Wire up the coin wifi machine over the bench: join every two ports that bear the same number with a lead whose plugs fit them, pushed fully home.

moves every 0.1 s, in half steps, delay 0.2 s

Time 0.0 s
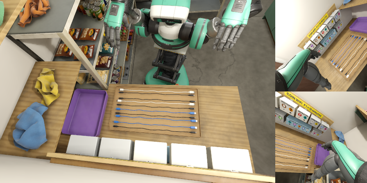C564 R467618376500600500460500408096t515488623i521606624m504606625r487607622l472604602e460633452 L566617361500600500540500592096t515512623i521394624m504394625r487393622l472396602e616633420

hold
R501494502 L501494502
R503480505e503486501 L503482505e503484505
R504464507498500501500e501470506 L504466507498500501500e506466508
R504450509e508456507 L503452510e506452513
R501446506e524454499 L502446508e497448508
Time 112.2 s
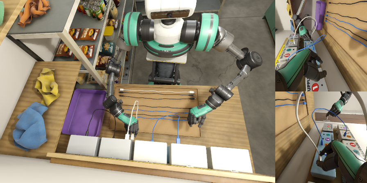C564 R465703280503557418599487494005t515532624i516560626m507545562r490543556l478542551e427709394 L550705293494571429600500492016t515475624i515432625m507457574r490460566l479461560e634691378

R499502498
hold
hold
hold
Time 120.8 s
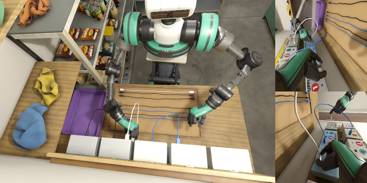C564 R465705275498560420600494493004t517534624i516562626m507544564r490543557l478541552e428705389 L550705293494571429600500492016t515475624i515432625m507457574r490460566l479461560e634691378

Rt500501500i500499500m500500499r500500499l500500499
Rt501500500i500501500
Rt500499500i500501500
Rt500498500i500502500r500501499
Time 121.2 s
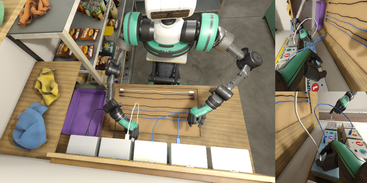C564 R465705275498560420600494493005t517533624i516562626m507544565r490542558l478541553e428705389 L550705293494571429600500492016t515475624i515432625m507457574r490460566l479461560e634691378

Rt500498500i500503500
Rt499495500i499505500m500500501r500500501l500500501
Rt499496500m500501504r500498503l500499504
Rt498497500i499501499m500500504r500498506l500499503
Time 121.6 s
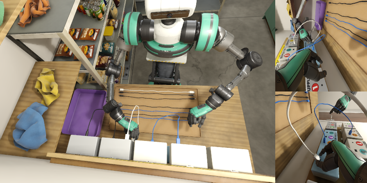C564 R465705275498560420600493493009t517531624i516565626m507544565r490542557l478541552e428705389 L550705292494571429600500492016t515475624i515432625m507457574r490460566l479461560e634691378

Rl501498503
Rm499500502r500500504l501498503
Rm499500502r500500502l501499503
R501500502r500500502
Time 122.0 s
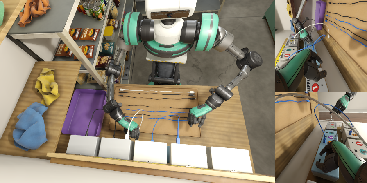C564 R465705275498560420600493493013t516527624i515567625m507544568r490540563l478539556e428705389 L550705292494571429600500492016t515475624i515432625m507457574r490460566l479461560e634691378

R501500511506500504500m500500502r500500502
R502498521512500507500m500500502l500500501
R502496526515502508500m500500502
R501498524514502506500m500500502l500501501
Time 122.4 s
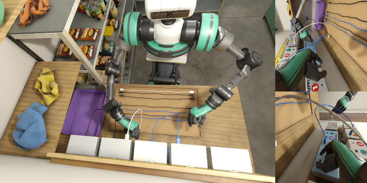C564 R465705276497562422600495493013t515527624i515567625m506544571r490540565l479538558e428705389 L550705292494571429600500492016t515475624i515432625m507457574r490460566l479461560e634691378

R501498515509500505500m500500502
Rm500500502
Rm500500502
hold
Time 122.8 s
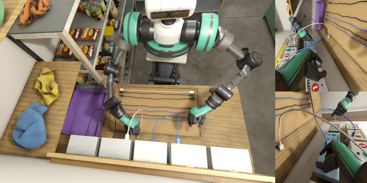C564 R465705280494568427600500492013t515527624i515567625m506543573r490540566l479539559e426703389 L550705293494571429600500492016t515475624i515432625m507457574r490460566l479461560e634691378

hold
R501510506504502498500
R500522513508506498500
R500542522513510498500
R500556531516514496500t499502500i500498500e503522525
R503568532522518496500t500504500i501495500
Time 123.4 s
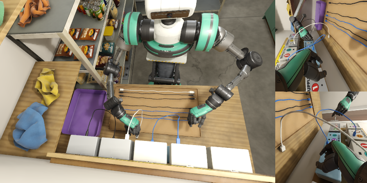C564 R465707282493570429600500490013t515527624i515567625m506543574r490540566l479539559e425704390 L550705292494571429600500492016t515475624i515432625m507457574r490460566l479461560e634691378

R505572529524520495500
R507580523524520495500t500501500i500499500
R508580516522520496500t500506498i500494498m500500499r500500499l500500499
R508574512519516497500t500499500i500499500m499500500r500500501l501500500
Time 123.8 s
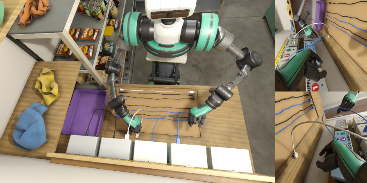C564 R465721288488580441598499478008t515530624i516564625m506543574r490540566l479539559e426709395 L550705293494571429600500492016t515475624i515432625m507457574r490460566l479461560e634691379

R506564508514510497500t500506498i501493498m500500499r500500499l500500499
R504554504t501511497i502489497m500500497r500500497l500500497
R501544502502502499500t501516495i502485494r500500497l500500497
R499532503t501512496i502489496m500500497r500500497
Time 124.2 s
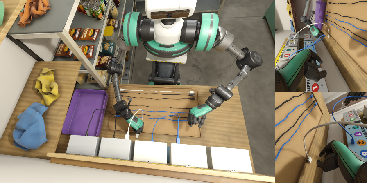C564 R467738291484588455594500467004t515533623i516560625m506543574r490540566l479539559e429712397 L550705292494571429600500492016t515475624i515432625m507457574r490460566l479461560e634691378

R500518500t499491503i498509503m500500502r500500502l500500502
R500508500r500500502l500500502
hold
Rm500500502r500500502l500500502
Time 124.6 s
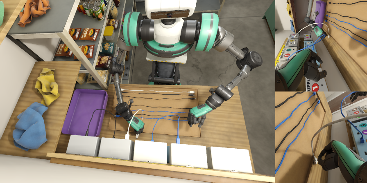C564 R467745292484588456594500466000t515541622i517553623m506543571r490540563l479539556e430714398 L550705293494571429600500492016t515475624i515432625m507457574r490460566l479461560e634691378

Rm500500501
hold
Rl501500500
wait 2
R502510499
R501518497
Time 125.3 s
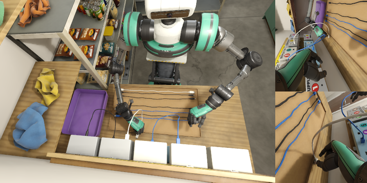C564 R467745292484588456594500466005t515532624i515561625m506543574r490540566l479539559e430714398 L550705293494571429600500492016t515475624i515432625m507457574r490460566l479461560e634691379

R502520499
R500516500t500502500i500499500
R500512500t500503500i500498500
R500506500t501508498i501493498m500500498r500500498l500500499
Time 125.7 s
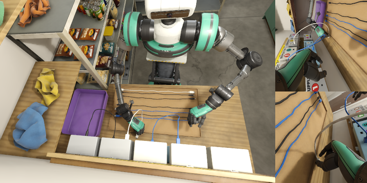C564 R467749291484588456594500466005t515532624i515561625m506543574r490540566l479539559e431714398 L550705292494571429600500492016t515475624i515432625m507457574r490460566l479461560e634691379

R500504500t501501500i500499500m499500500r499500500l500499500
R499504498t502507498i501494498m500500499r500500499l500500499
R500504496t503512496i502490496m500500497r500500497l500500498
R498504492t503516494i503486494l501500497
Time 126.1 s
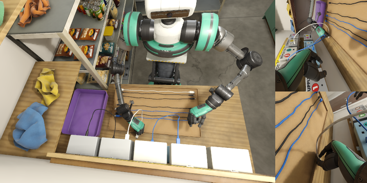C564 R467749291484588456594500466000t514536624i516557624m506543574r490540565l479539559e431714399 L550705293494571429600500492016t515475624i515432625m507457574r490460566l479461560e634691378

R497504490t502511496i502491497m500500497r500500497l501501497
R496504493t501503499i500498500m500500497r500500497
R496506493t500498501i499502501m500500497l500500498
Rt500499501m500500497r500501498l500500498
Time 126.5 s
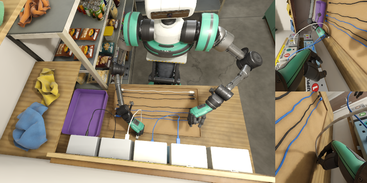C564 R466750290484588456594500466000t515542621i518551623m506544570r490540562l479540556e432714398 L550705293494571429600500492016t515475624i515432625m507457574r490460566l479461560e634691379

R496506496i499501500l500501499
Rl500501500
Rt501500500m500500501
R500502500
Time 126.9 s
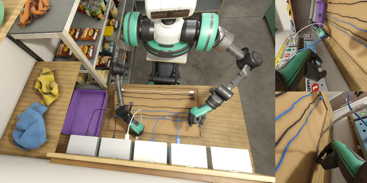C564 R466751289484588456594500466000t515542622i517552623m506544567r490541560l479540554e432714397 L550705293494571429600500492016t515475624i515432625m507457574r490460566l479461560e634691379

hold
hold
hold
Rr500500501
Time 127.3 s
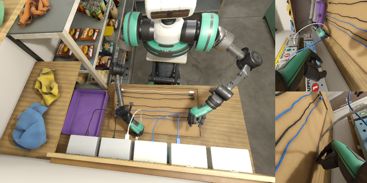C564 R466751289484588456594500466000t515542622i517553623m506544568r490541560l479541554e432714397 L550705293494571429600500492016t515475624i515432625m507457574r490460566l479461560e634691378

Rt501499501i500500501
R500500500t500495501i499504501m500500502r500500502l501499502
Rt500491502i498509502m500501504r500499503l501498503
R501498502t500489502i498510502r500498503l500499502
R502498504t500491501i499507501m500500502r500499503l500500502
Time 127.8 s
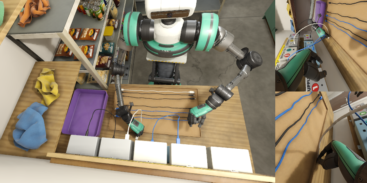C564 R466751289484588456594500466000t515542622i517553624m506544568r490541561l479540555e432714397 L550705293494571429600500492016t515475624i515432625m507457574r490460566l479461560e634691379

Rt500496501m500500502l500500502
hold
Rr500501501l500500502
Rm500499501
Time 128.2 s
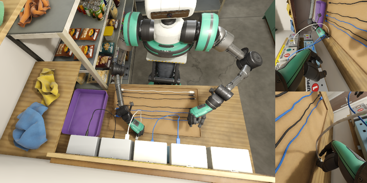C564 R466751289484588456594500466008t514531624i515562625m506544572r490539565l479539558e432714397 L550705292494571429600500492016t515475624i515432625m507457574r490460566l479461560e634691378

hold
hold
R497502499495492503500
R496506497490484503500
R496506497494486501500
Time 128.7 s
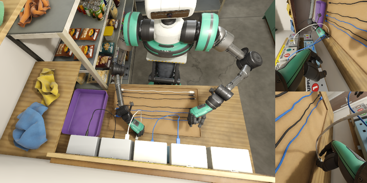C564 R466751289484588456594500466007t515531625i515563625m506544574r490540566l479539560e432714397 L550705292494571429600500492016t515475624i515432625m507457574r490460566l479461560e634691378

R496502497
R499500498
hold
Rt500504500i500498501
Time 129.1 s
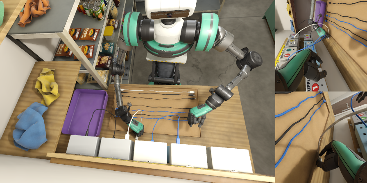C564 R465752288487586451597500474008t515531625i515563625m506544574r490540566l479539560e431714397 L550705293494571429600500492016t515475624i515432625m507457574r490460566l479461560e634691379

Rt500506500i500496501
Rt500506500i500495500
Rt500506500i501493500
Rt500505500i501493500
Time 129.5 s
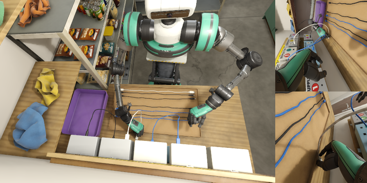C564 R466752288487586451597500474004t515534625i515561626m506544574r490540566l479539560e432714397 L550705293494571429600500492016t515475624i515432625m507457574r490460566l479461560e634691379

Rt500505500i501493500
Rt501504498i501494498
Rt501514495i502485495m500500498r500500498l500500498
Rt502521492i504479491m500500497r500500497l501500497
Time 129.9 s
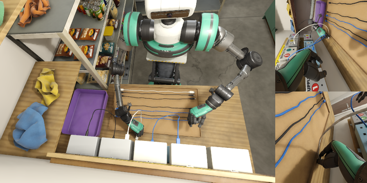C564 R466751288487586451597500474000t515538625i516556627m506543574r490540566l479539560e432714397 L550705293494571429600500492016t515475624i515432625m507457574r490460566l479461560e634691379

Rt502522492i504477491m500500497
Ri504478491m500500497r500500497l501501497
Rm500500497r500500497
Rm500500497l500500498
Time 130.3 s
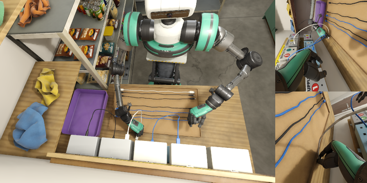C564 R466752288487586451597500474000t515539625i516554626m506544571r491540563l479539557e432714397 L550705293494571429600500492016t515475624i515432625m507457574r490460566l479461560e634691379

Rm500500497r500500497l500500498
hold
Rm500500497r499501497l500501498
hold
Rm500500497l500501498
R500494500
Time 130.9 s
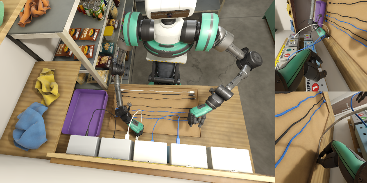C564 R466751288487586451597500474000t515539625i517554626m507544566r490541558l479541553e432714397 L550705293494571429600500492016t515475624i515432625m507457574r490460566l479461560e634691379

R500488500m500501498r500501499
R500472500498498501500
R500458500496498500500
R499442498492494497500r500502499
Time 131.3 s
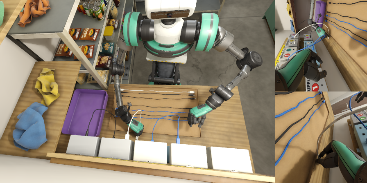C564 R466750288487586451597500474000t515539625i517554626m507544563r490541557l478541552e431713397 L550705292494571429600500492016t515475624i515432625m507457574r490460566l479461560e634691379

R499430498488492495500
R497418499484490495500
R497414499482488495500
R498414496482486495500
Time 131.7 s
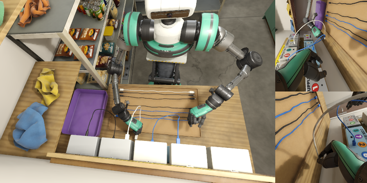C564 R466737288491583444598496478000t515539625i517554626m506545563r490543556l478541551e429712397 L550705292494571429600500492016t515475624i515432625m507457574r490460566l479461560e634691379

R500416496483488497500
R499420494487492497500
R500428491492494497500
R498436487e503484474
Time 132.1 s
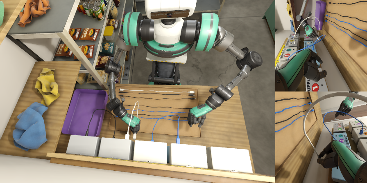C564 R466718287498575434599492488000t515539625i517554626m506545563r490543556l478541551e425709396 L550705293494571429600500492016t515475624i515432625m507457574r490460566l479461560e634691379

R498448487
R499464489
R499480494
R499492498
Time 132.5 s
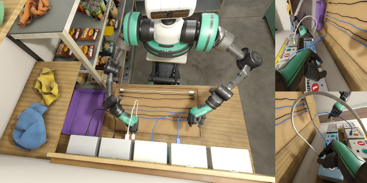C564 R465706285500573432599491490000t515539625i517554626m506545563r490543556l478541551e425705392 L550705292494571429600500492016t515475624i515432625m507457574r490460566l479461560e634691378

R500498500
hold
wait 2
R501500497497500504500
R499498494494500505500
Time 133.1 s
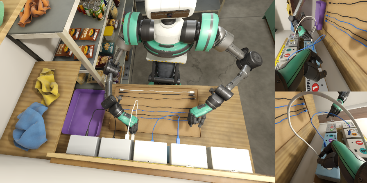C564 R465704284500573432599491490000t515539625i517554626m506545563r490543556l478541551e425704390 L550705292494571429600500492016t515475624i515432625m507457574r490460566l479461560e634691378

R499498489494502505500
R499500489496502504500
hold
hold
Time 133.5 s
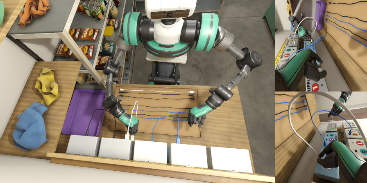C564 R465704282497571430599494490000t515539625i517554626m506545563r490543556l478541551e425704390 L550705293494571429600500492016t515475624i515432625m507457574r490460566l479461560e634691378

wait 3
R499498498499500498500
R500498496
R499498494
R499500494
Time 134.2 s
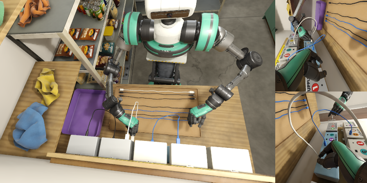C564 R465704282497570429599494489000t515539625i517554626m506545563r490543556l478541551e426704390 L550705293494571429600500492016t515475624i515432625m507457574r490460566l479461560e634691378

R498500492
R498500487
R499500489499500498500
hold
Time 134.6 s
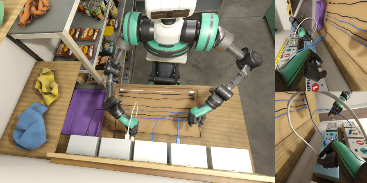C564 R465704281497570429599493490000t515539625i517554626m506545563r490543556l478541551e426703389 L550705293494571429600500492016t515475624i515432625m507457574r490460566l479461560e634691378

R496502493500500500500
hold
hold
R498504492
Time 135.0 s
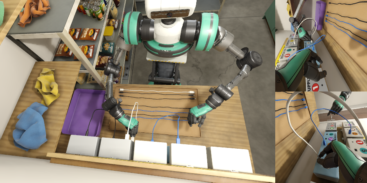C564 R465704280498570429599493490000t515539625i517554626m506545563r490543556l478541551e426703388 L550705293494570429600500492016t515475624i515432625m507457574r490460566l479461560e634691379

R497504490
R495504485
R495502480
R494502474
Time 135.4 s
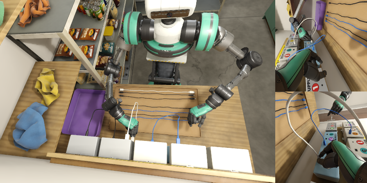C564 R465704280498571429599493490000t515539625i517554626m506545563r490543556l478541551e426703388 L550705293494570429600500492016t515475624i515432625m507457574r490460566l479461560e634691378

R495504471
R493502472
hold
R492504479
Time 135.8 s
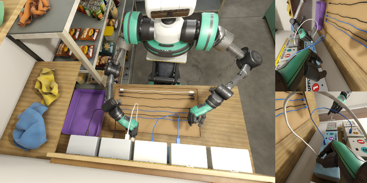C564 R465704279499571430599493491000t519539625i517554626m506545563r490543556l478541551e427703386 L550705293494570429600500492016t515475624i515432625m507457574r490460566l479461560e634691379

hold
hold
hold
hold
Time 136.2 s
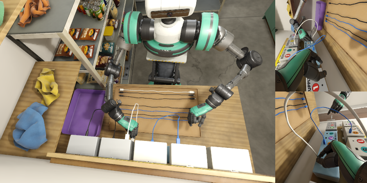C564 R465704278499571429599493491000t519539625i517554626m506545563r490543556l478541551e428702386 L550705293494570429600500492016t515475624i515432625m507457574r490460566l479461560e634691379

R496504487
R496502493
R497502499
R498500505
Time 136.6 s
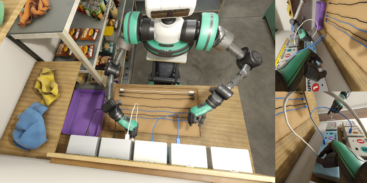C564 R465704278498571429599493491000t519539625i517554626m506545563r490543556l478541551e427702386 L550705293494570429600500492016t515475624i515432625m507457574r490460566l479461560e634691379

R500500504t499518494i503482493
R500500504t499511496i502487495m500500501r500500501
Rt499509497i500489496m500500502r500499502l500500501
Rm500499504r500499503l500499502
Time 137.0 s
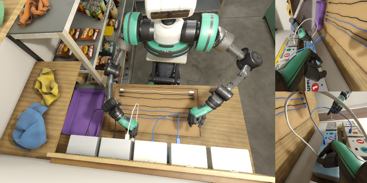C564 R465704278498570429599493490000t517541625i518554627m506545563r490543556l478541551e427703387 L550705292494571429600500492016t515475624i515432625m507457574r490460566l479461560e634691378

Rr500499503l501499503
Rm500500503
Rm500500502r500499502
Rl500500501
